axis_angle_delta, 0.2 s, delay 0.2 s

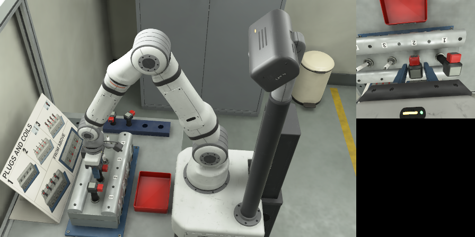R 450 -2 177, 0 0 -100, 0 100 0, 44. Base. Camera 131 856 1341, 3 -70 -71, -100 -7 2

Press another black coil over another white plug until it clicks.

position: -0.1 -0.8 5.3; rotation: -0.15 -0.56 0.82 0.6
base: 0.0 0.0 0.0
